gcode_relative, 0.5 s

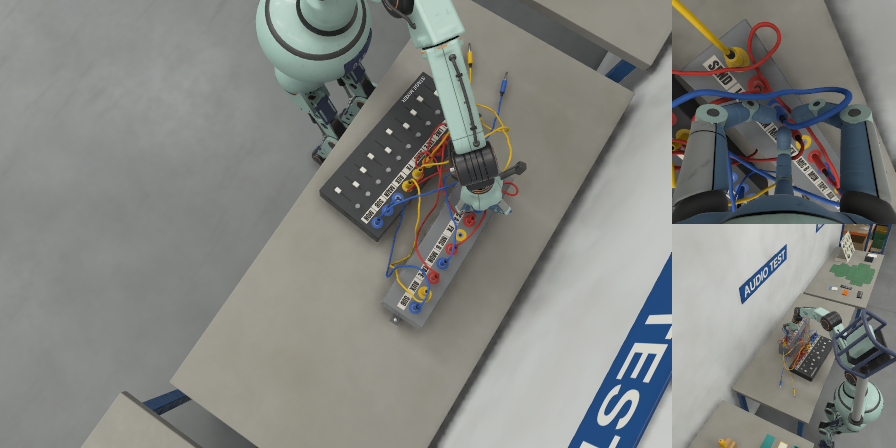R 570 -259 1001, 33 13 -94, 42 -91 2, 20, tips 0 -18 132, 15 9 133, -16 9 133. Base. Camera 433 -694 2143, -11 17 -98, 84 54 0

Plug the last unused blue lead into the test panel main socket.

G91 G1 X0.0 Y0.0 Z0.0 A0.0 B0.0 C0.0 S9.1
M100 (thumb) 0.0 4.3 -0.2
M100 (index) -5.7 -3.4 0.0
M100 (middle) 4.9 -4.6 -0.7
